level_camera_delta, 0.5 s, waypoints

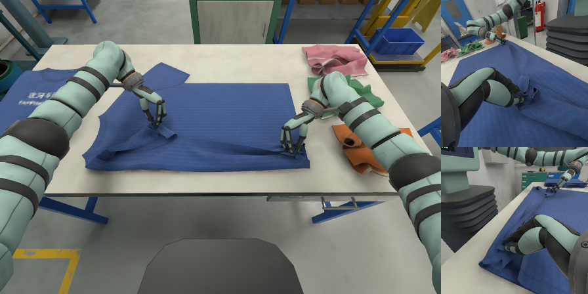R 214 473 270, 0 69 -73, -100 0 -1, 0, tips 13 29 105, 18 42 106, 3 42 105. L -206 460 365, -2 87 -49, -100 0 4, 0, tips 14 -32 105, 18 -43 106, 6 -43 105. Base. Head 0 49. Camera 1302, 0 86 51, 100 0 0

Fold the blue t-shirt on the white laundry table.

R503499506502500500543t500482500i500524500m501524500 L498500505502500500542t499520499i500477499m497478500 B500500500
